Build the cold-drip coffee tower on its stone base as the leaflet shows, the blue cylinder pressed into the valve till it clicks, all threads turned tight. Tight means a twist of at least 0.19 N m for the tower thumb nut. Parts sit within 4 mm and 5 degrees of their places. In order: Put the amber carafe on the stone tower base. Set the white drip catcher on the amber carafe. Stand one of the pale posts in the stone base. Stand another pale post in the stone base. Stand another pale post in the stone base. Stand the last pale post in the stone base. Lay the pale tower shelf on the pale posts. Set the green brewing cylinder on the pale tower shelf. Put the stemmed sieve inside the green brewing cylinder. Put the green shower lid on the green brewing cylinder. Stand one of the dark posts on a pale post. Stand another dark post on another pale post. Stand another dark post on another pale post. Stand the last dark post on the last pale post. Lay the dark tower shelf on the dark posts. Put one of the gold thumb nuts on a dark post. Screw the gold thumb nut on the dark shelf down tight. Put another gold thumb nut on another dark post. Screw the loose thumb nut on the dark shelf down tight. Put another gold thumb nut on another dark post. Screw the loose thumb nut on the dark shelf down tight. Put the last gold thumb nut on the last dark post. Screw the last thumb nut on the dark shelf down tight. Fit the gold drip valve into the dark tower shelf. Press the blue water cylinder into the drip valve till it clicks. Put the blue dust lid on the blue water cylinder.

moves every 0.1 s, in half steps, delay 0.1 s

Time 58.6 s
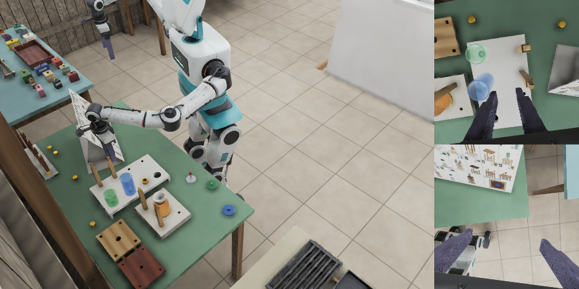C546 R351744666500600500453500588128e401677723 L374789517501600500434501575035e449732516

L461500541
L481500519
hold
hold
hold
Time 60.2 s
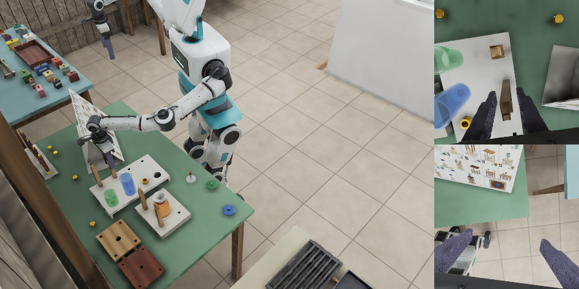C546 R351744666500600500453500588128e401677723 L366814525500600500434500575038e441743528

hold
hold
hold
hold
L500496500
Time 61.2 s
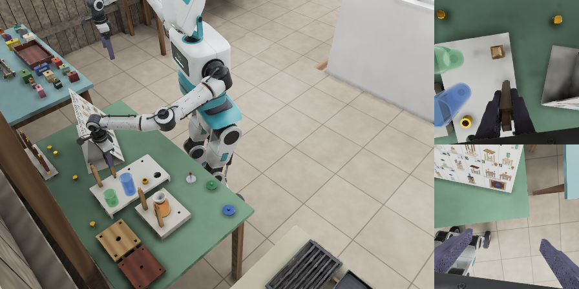C546 R351744666500600500453500588128e401678723 L366810525500600500434500575017e442741526

L559452517
L587476521502498500500
L606498524
L617508521e591518441
L617508513e590508449
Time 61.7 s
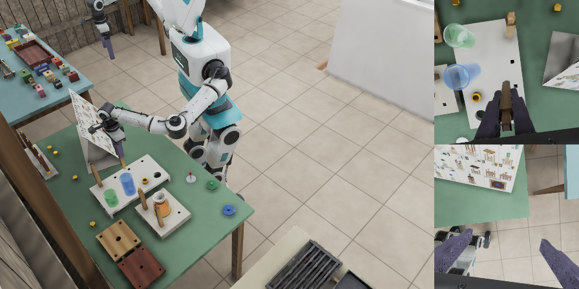C546 R351744666500600499453500588128e401678723 L384799529498600499434499575017e457741512

L613510493502498496500
L607510468
L595510439
L581510418
L566508405500498498500
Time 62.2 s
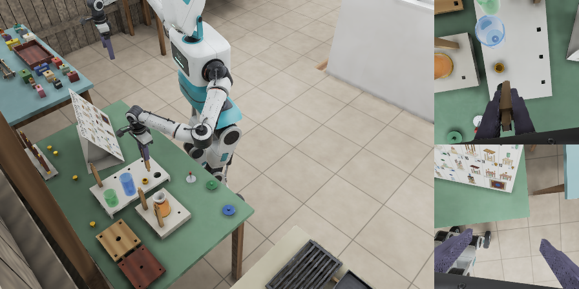C546 R351744666500600499453500588128e401678723 L413802523499600500433499574017e484742499

L554510400
L547522407
L540536421500498500500
L526544452
L510540481
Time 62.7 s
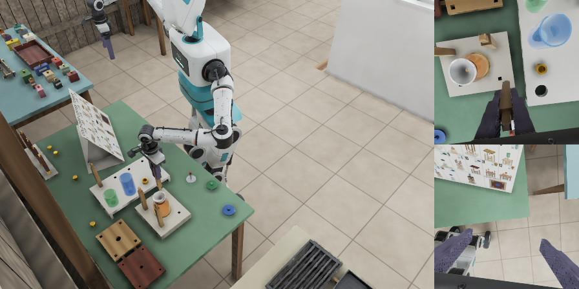C546 R351744666500600499453500588128e401678723 L428807499500600501432499573017e503739497

L502524496
hold
hold
hold
L500502500
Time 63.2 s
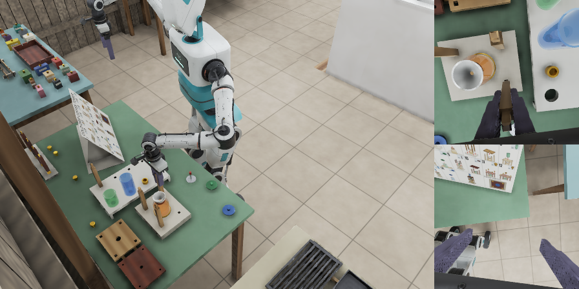C546 R351744666500600500453500588128e401678723 L429812496500600500432499573017e504741497

L500506500498500500500
L500512500
L500516502
L500512500
hold
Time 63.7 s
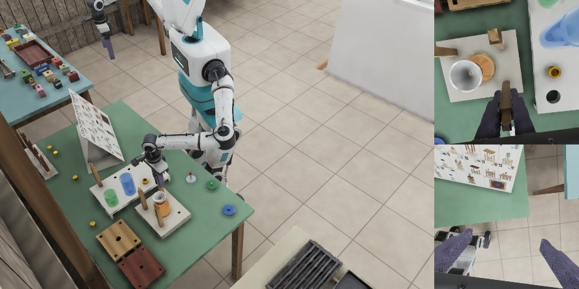C546 R351744666500600500453500588128e401678723 L429815496500600499432500573017e504741497

hold
hold
L500510500
L500520500
L500524500e496500500
L498520500
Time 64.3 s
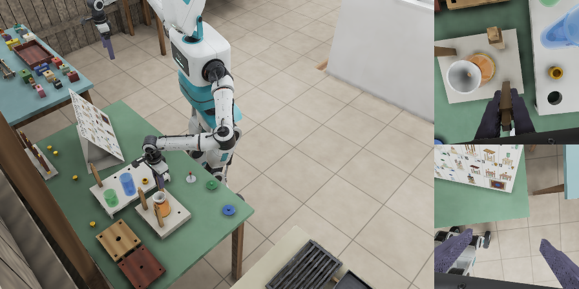C546 R351744666500600500453500588128e401678723 L429818496500600499432500573017e504742498

L498512500
L500504500500500500515
hold
hold
hold
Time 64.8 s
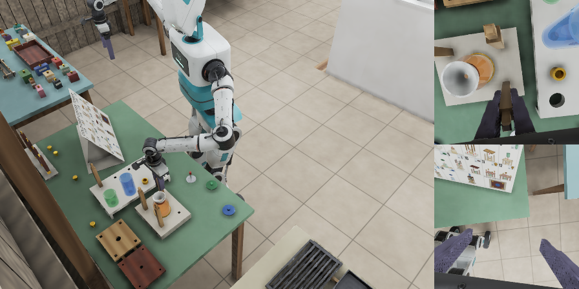C546 R351744666500600500453500588128e401678723 L429820496500600500432500573025e503742498

L500496500
L500476500
L500450500
L500426500
L500412500
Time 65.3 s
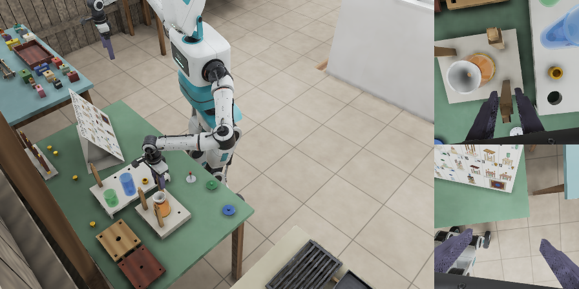C546 R351744666500600500453500588128e401678723 L429815496500600499432500573032e504741497

L500406500
L494410502500500500500
L463428505496500504500
L429450513493500508500
L402474516491500511500
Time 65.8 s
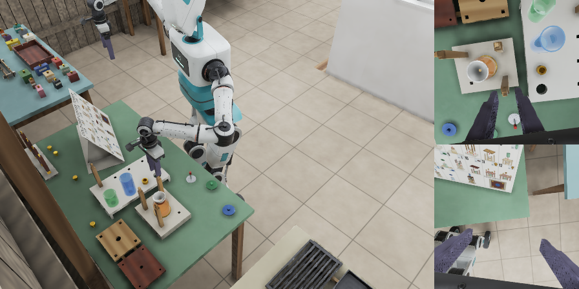C546 R351744666500600500453500588128e401678723 L424790497497600497432500573032e497735496

L386492519489502513503e413502511
L380500521487502513500
L378500523487502513500
L378500523487502515500
L378500521487502515500
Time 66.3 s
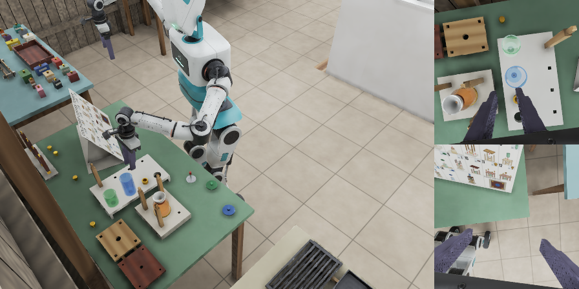C546 R351744666500600500453500588128e401677723 L392788503486598487433500574035e472737502

L378500521487500515500
L380500521487500515503
L384500521487502515500e422490552
L390498518487502515500e430490555
L415498513489502511500e446490548
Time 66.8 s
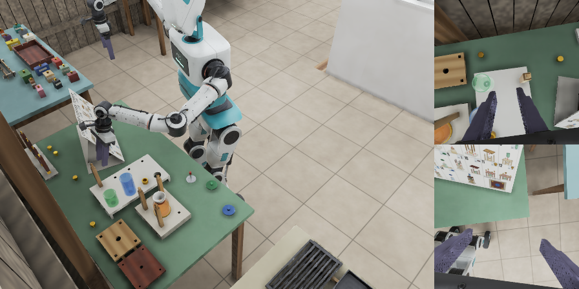C546 R351744666500600500453500588128e401677723 L363788508476594478433500574038e453736513

L443500510493502510500
L472500502
hold
hold
hold
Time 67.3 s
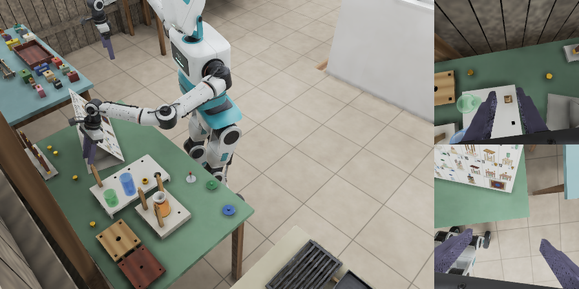C546 R351744666500600500453500588128e401677723 L350787510470591473434500575038e445734521

L498526500
L498552500
L500570500
L500576500
L500582498
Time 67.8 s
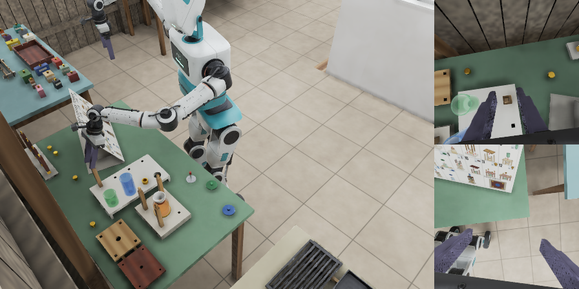C546 R351744666500600500453500588128e401677723 L350797510470591473434500575038e445739522

L498580498
L500566498
L500546502500500502462
L500524500
hold
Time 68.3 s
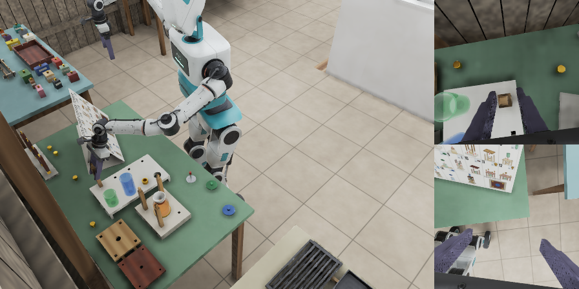C546 R351744666500600500453500588128e401677723 L350816510469591473434500575038e445748525

L500500500
hold
hold
L500496500
L500478500
L500454500e499474488
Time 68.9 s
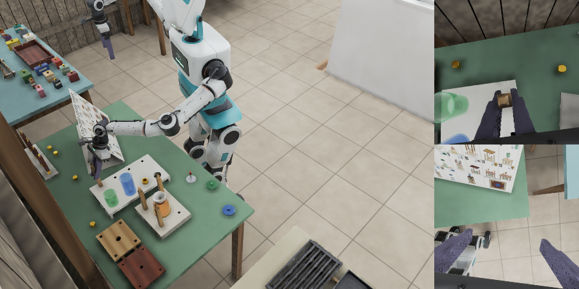C546 R351744666500600500453500588128e401677723 L350816510469591473434500575017e445748525

L500434500
L502418500500498500500
L514402495502492498500
L531392488504484496500
L562406477506470496500
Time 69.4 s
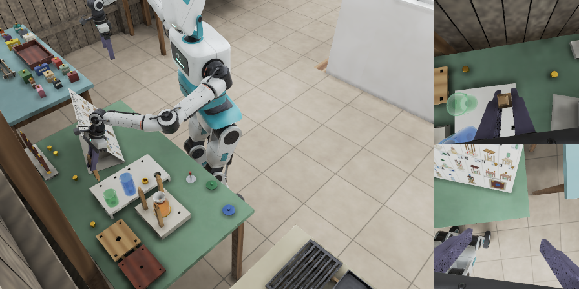C546 R351744666500600500453500588128e401677723 L351797510469591473432499573017e446740521

L591426465508456495500e544466455
L608436458510450495500
L612438459510448495500
L614444459508448495500
L614448457505448492500e557470464
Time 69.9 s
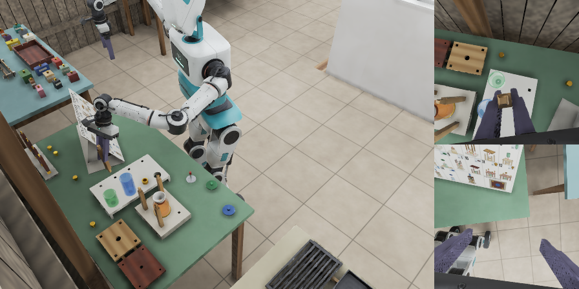C546 R351744666500600499453500588128e401677723 L374776501483594471409497542017e458731509

L618456455503446492500e563452463
Re502500500 L620464455502446494500e575440466
L624474455500446496500e587442469
L626482454500446496500e586444477
L626492454498446494500e588460483
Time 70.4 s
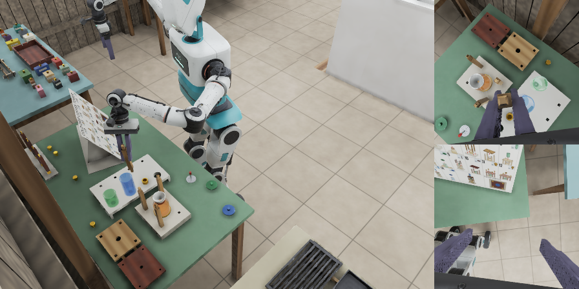C546 R351744666500600499453500588128e401677723 L406764489501595468400499494017e477719500

L626502454496446494500e581476488
L622520455494448496500e581500490
L616540457492452495500e579522492
L597568463492460495500e564528497
L574592472492468495500
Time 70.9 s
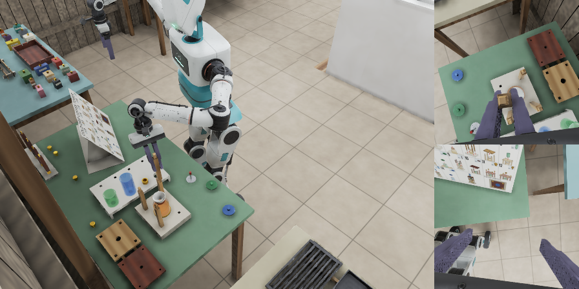C546 R351744666500600499453500588128e401677723 L440768477520593470415501448017e501716496

L548608482494478498500
L525618492496486500500
L510622497
L502616500498498500500
L500590500
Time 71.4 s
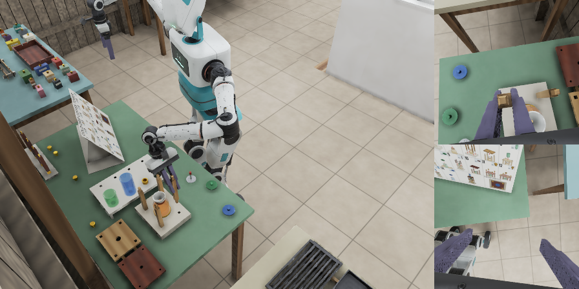C546 R351744666500600499453500588128e401678722 L452797472528591470426500433017e507725496

L500558500500498502500
L498528502
hold
L500500500
hold
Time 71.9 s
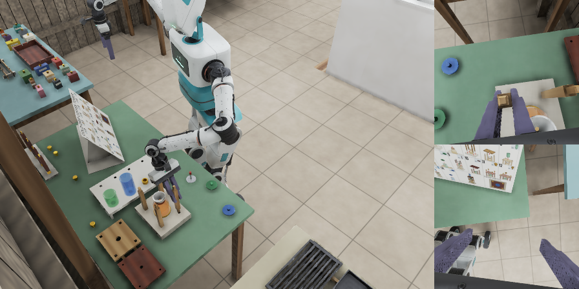C546 R351744666500600500453500588128e401678722 L451812472528591470427500432017e505729496

hold
L500502498
L502506498
L502514500
L500516500
L500510500
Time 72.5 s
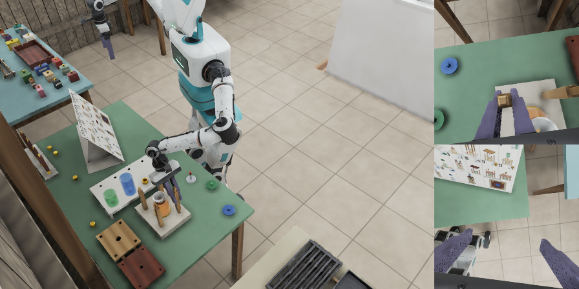C546 R351744666500600500453500588128e401678722 L452814472528591470427500432017e505729496

L500504500
hold
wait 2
R500500502
R497498508500502502500
R495498516500504502500
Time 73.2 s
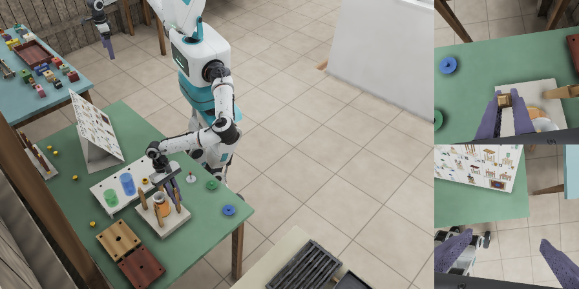C546 R351744666499600500453500589128e401678722 L452815472528591470427500432017e504730496

R492496525500508504500
R489496533498510506500e516504525
R491496537498510506500e520506530
R489496543497512508500e522512532
R488500549497514508500e523520536
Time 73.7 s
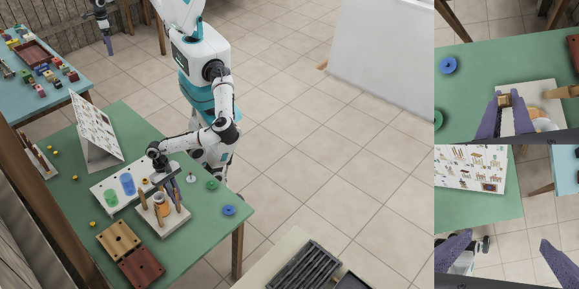C546 R349743675495600498461500592128e404679728 L452815472528591470427500432017e504729496

R488502551495514508500e525524538
R490506551495514508500e525530538
R492508550493514508500e523538540
R492514548493514508500e521540538
R491520541494514506500
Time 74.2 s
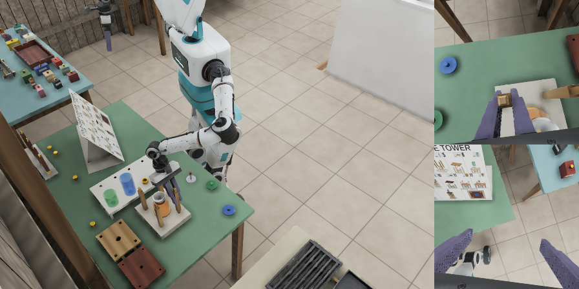C546 R346744688486599493473503596128e411688739 L452815472528591470427500432017e504729496

R491524533492512505500
R490528523492510505500
R489530511491508507500e504560524
R488532499491504507500e495564518
R487532487492502505500e487564511
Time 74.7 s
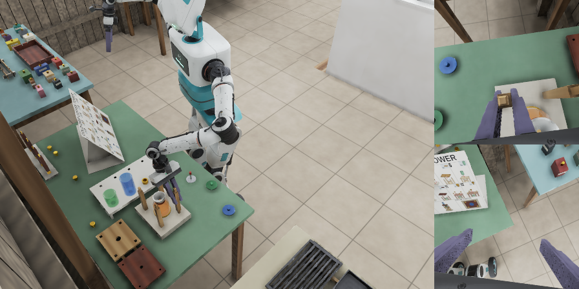C546 R343751694479597486482511598128e415702748 L452815472528591470427500432017e504729496

R486528475493500508500e478562502
R483524463493496510500e476556498
R482518452493494510500e469550492
R480510442495492510500e461548483
R479504436497490512500e458544477
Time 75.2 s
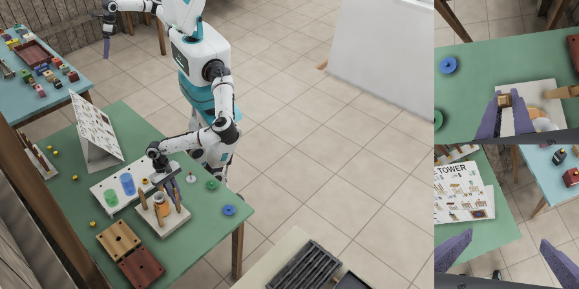C546 R338758683472593478477516596128e407721747 L452815472528591470427500432017e504729496

R483498434497490512500e458532475 Le500500498
R485492433499492512500e458520471 Le500500498
R489486433501492512500e456512469
R493484435503494510500e458504467 Le500500498
R499484442503496510500e462498469
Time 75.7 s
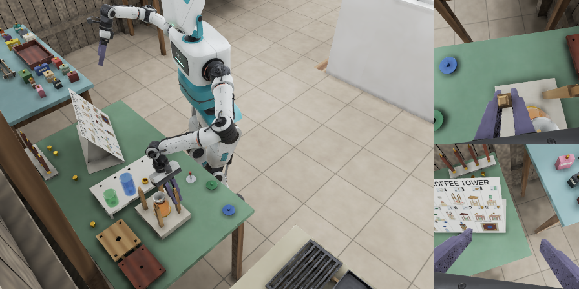C546 R334756666465590476469513594128e397727741 L452815472528591470427500432017e504729496

R500482446503498510500e464494469
R504482452505500508500e466492469
R505480460506500506500e468488469
R504482468506502506500e476484472 Le500500500
R504484474506502506500e482482477
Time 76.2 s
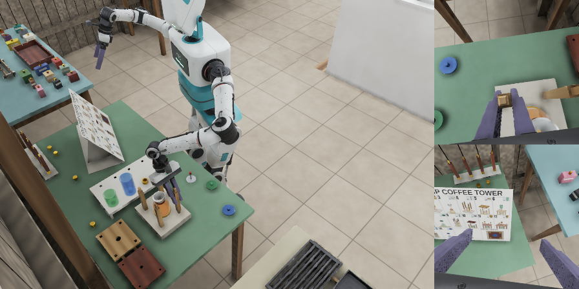C546 R335750653457588481468505595128e386724730 L452815472528591470427500432017e504729496

R504484478506502506500e484484479
R503486484504502506500e487490483
R503490488502502504500e493490489
R501494492502502502500
hold
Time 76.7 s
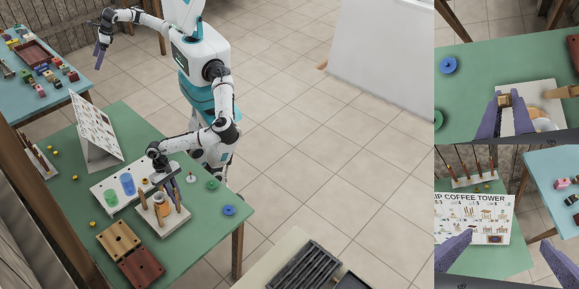C546 R336747648453587485470500595128e383721725 L452815472528591470427500432017e504729496

hold
hold
L500510500
L500520500
L500524500
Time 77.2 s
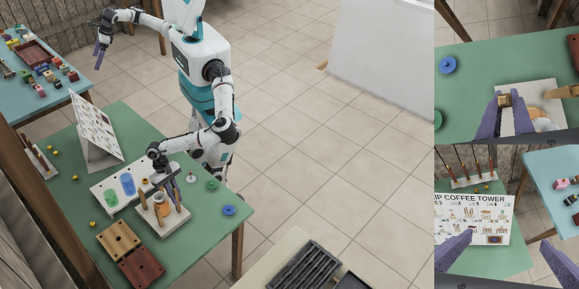C546 R336747648452587485470500595128e382721725 L452817472528591470427500432017e504730496

L500520500
L500512500
L498504500500500500515
hold
hold
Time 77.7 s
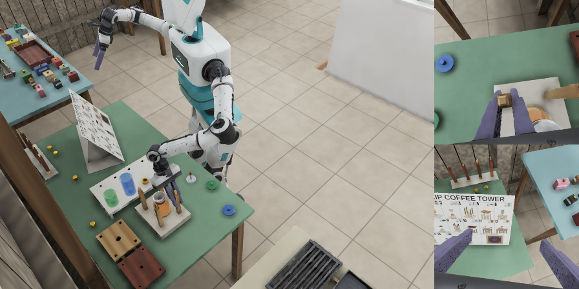C546 R336747648452587485470500595128e382721725 L452820472528591470427500432017e503731496

L500502500
hold
hold
L500496500
L500476500
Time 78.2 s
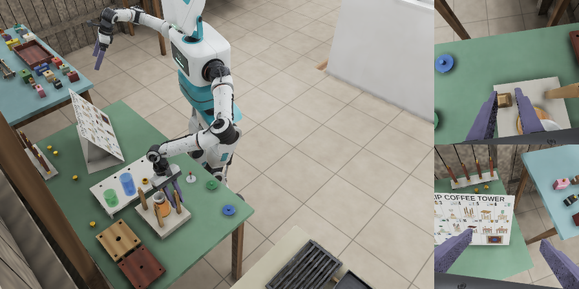C546 R336747648453587485470500595128e382721725 L452820472528591470427500432032e503731496

L500450500
L500430500
L500416500
L500412500
L502412500502506498500
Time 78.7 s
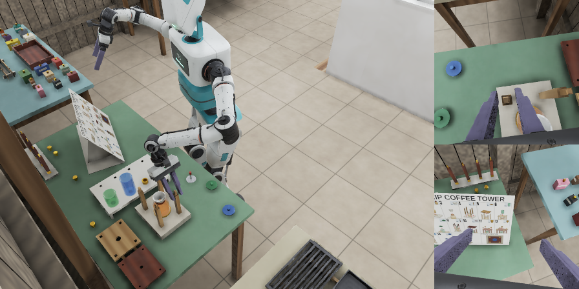C546 R336747648453587485470500595128e382721725 L452803472527591470427499432032e506727496

L506416506510528499500
L511426517520552500500
L522450528524572498500
L529470536524584500500
L533478541522590502500
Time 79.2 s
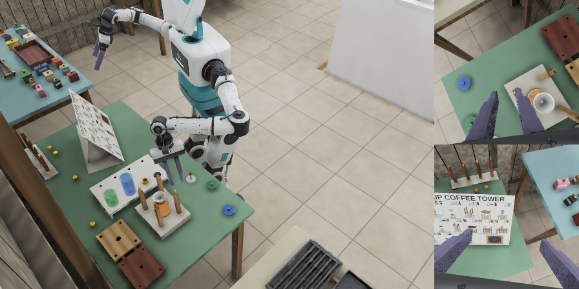C546 R336747648453587485470500595128e382721725 L456784478513596475403507479032e523723498

L533480541520590504500
L531480539516588505500
L529482536510582507500e571512538
Re496504498 L524486528506564504500e552516530
L515490519504542502500
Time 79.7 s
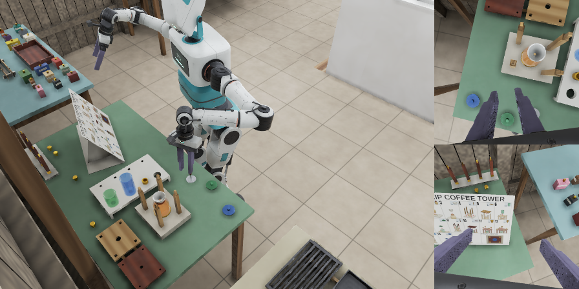C546 R336747648453587485470500595128e382721725 L464779487493598483413502549032e541725506

L505496508502522502500
hold
L502500500
hold
hold
B500500503
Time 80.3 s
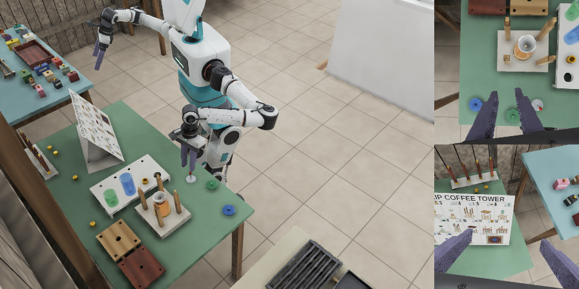C546 R336747648453587485470500595128e382721725 L465778489489598486421500561032e545727509

B500500508
B500500515
B500500521
R502500498 B500500527
B500500533
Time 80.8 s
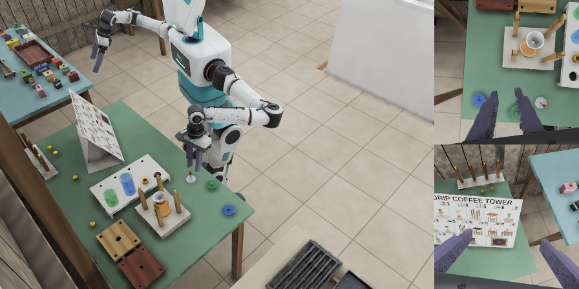C546 R335747641453587482465500594128e378721721 L473778488490598485418500557032e550727512

R500500498 L502500500 B500500538
B500500543
B500500549
B500500554
B500500558
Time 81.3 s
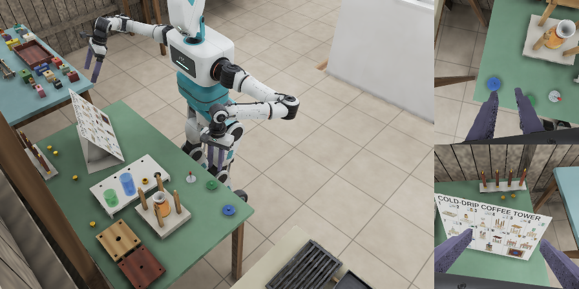C546 R336747616457587475450500587128e366721703 L497778488492598484409500542032e568727524

B500500562
L502500500 B500500566
R500498498 B500500570
B500500574
B500500577
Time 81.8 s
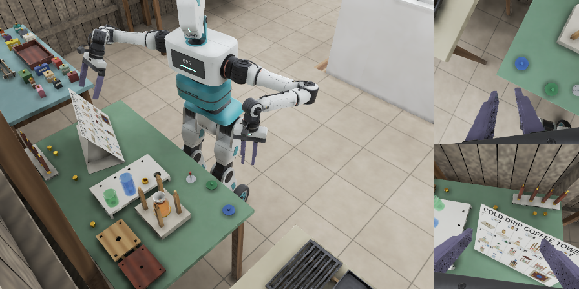C546 R346747575466587464428500569128e350721664 L537778497497598482401500516032e597727554

L500500500500498500500 B500500578
B500500580
B500500582
B500500584
R502500500 B500500584
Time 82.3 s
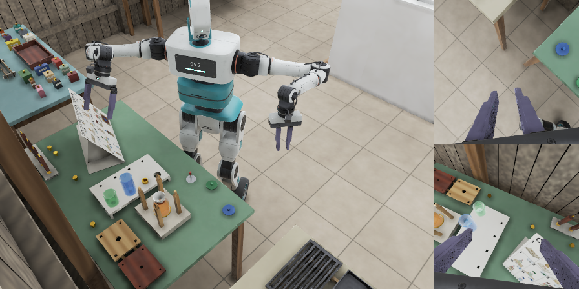C546 R368747539477587456412500547128e347721631 L572778517502598482401500487032e613727584

B500500584
B500500584
B500500584
B500500583
B500500581
